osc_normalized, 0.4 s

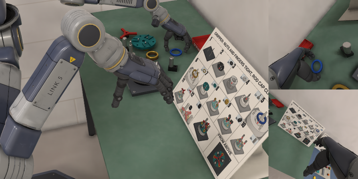R 375 -380 327, 0 0 -100, 100 0 0, 96, tips 15 -12 123, 21 106 124, 4 106 125, -13 107 122, -28 104 102. L 715 217 23, 2 -1 -100, -93 36 -2, 62, tips 15 -8 124, 23 -85 125, 6 -85 125, -10 -40 66, -21 -39 60. Base. Camera 199 -973 865, 20 74 -64, 96 -28 -2

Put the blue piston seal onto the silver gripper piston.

[0.000, 0.000, 0.000, 0.000, 0.000, 0.000, -1.00, 0.000, 0.000, 0.000, 0.000, 0.000, 0.000, 0.000, 0.000, 0.000, 0.000, 0.000, 0.000, 0.000, 0.000, 0.000, 0.000, -0.005, -0.051, 0.000, 0.000, 0.000, -0.29, -0.001, -0.012, 0.000, 0.001, 0.009, 0.000, 0.000, 0.008, 0.000, 0.000, 0.000, 0.000, 0.000, 0.000, 0.000, 0.000, 0.000, 0.000]
